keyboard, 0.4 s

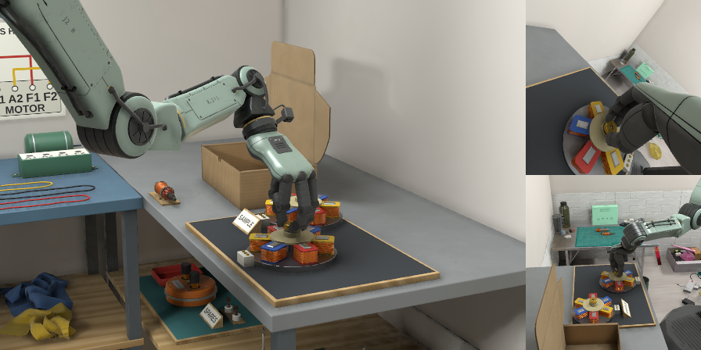R 52 467 1471, 0 100 -1, 60 -1 -80, 19, tips 13 36 148, 31 73 150, 8 75 150, -14 52 68. Camera 550, 0 25 97, 100 0 0

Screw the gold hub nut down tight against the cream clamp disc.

> a1 q11 z3 thumb -1 -5 1 index 0 4 0 middle 0 4 0
